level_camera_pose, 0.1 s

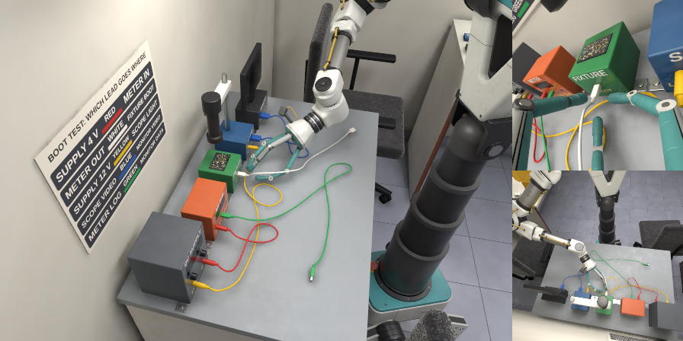R -7 790 773, -78 45 -44, 23 85 47, 33, tips 0 -23 200, 20 12 200, -20 11 199. Base. Camera 1635, 0 71 70, 100 0 0
R498698443422545456523585547033t500500500i500500500m500500500 B500500500

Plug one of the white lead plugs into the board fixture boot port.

R502691445427551454520579558032t500499500i499497500
